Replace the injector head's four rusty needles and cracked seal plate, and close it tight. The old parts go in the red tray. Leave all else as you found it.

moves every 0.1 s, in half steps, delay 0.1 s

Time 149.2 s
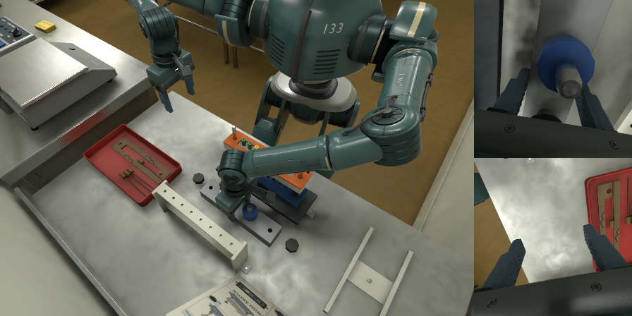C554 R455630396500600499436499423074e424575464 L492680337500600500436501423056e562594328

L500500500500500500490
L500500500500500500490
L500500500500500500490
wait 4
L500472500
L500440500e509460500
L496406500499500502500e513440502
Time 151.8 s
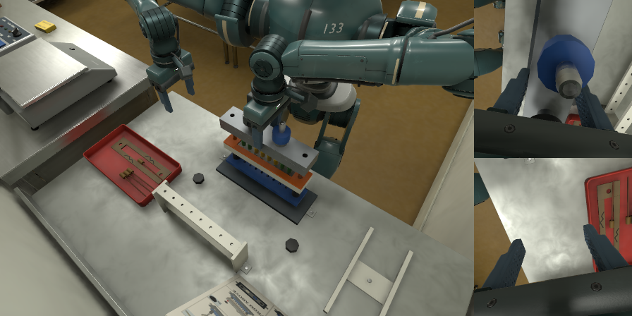C554 R455630396500600499436499423074e424575464 L512630360500600500436500423056e581561331

hold
L502502501
L502510501
L502514501
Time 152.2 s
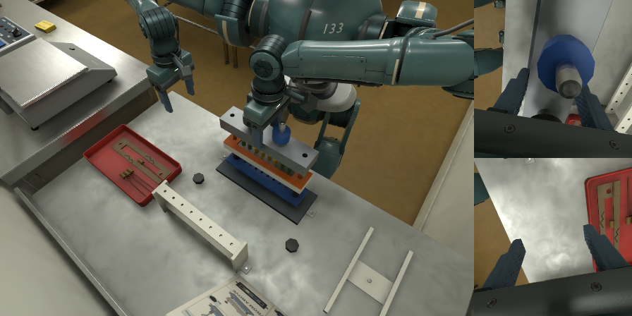C554 R455630396500600499436500423074e424575464 L512630360500600500436500423056e581562331

L500512500
L499506502
hold
hold
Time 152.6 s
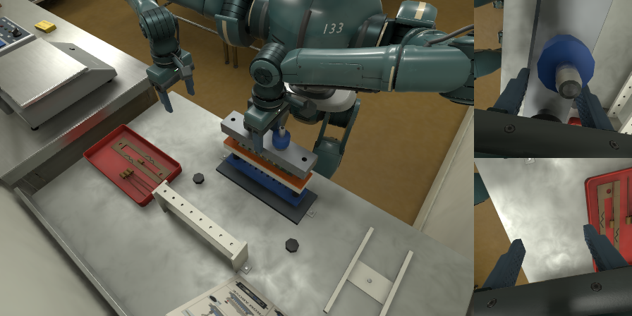C554 R455630396500600499436500423074e424575464 L512634360500600500436500423056e580563330

hold
L500498500
L500504500
L500508500
L502508501
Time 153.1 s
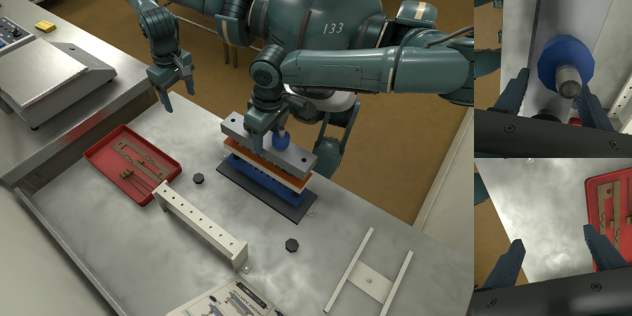C554 R455630396500600499436500423074e424575464 L512635360500600500436500423056e580564330

L502508501
L500506500
L500502500
hold
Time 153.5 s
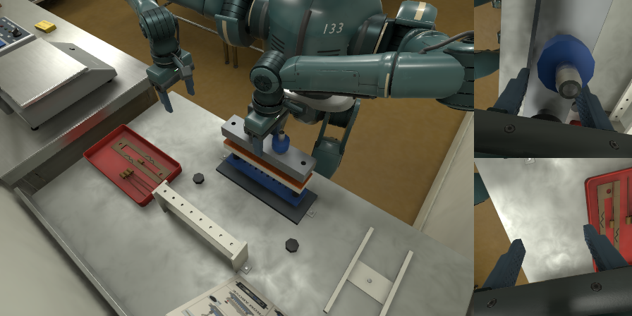C554 R455630396500600499436500423074e424575464 L512638360500600500436500423056e579565329

hold
hold
L500508500
L500524500
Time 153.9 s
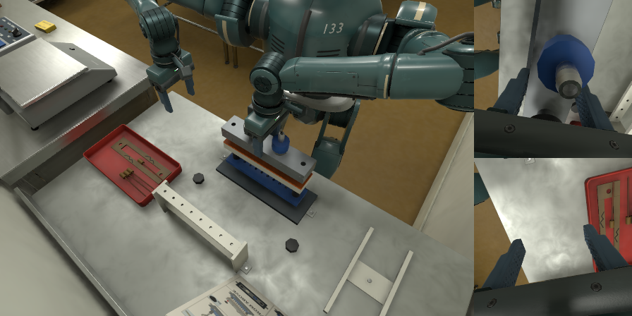C554 R455630396500600499436500423074e424575464 L512639360500600500436500423056e579565329

L500526500
L500518500e493504501
L500508500e497500501
L500504500500500500520e500498500
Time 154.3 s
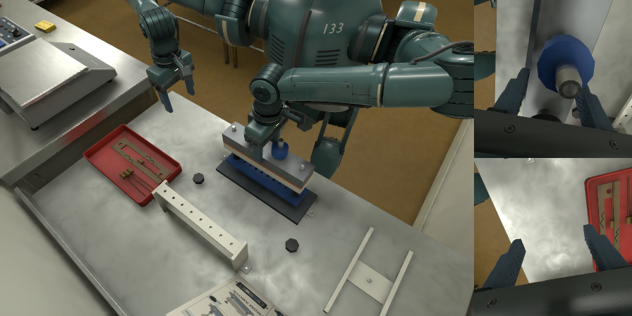C554 R455630396500600499436500423074e424575464 L512645360500600500436500423056e578567328

hold
hold
hold
L502500501
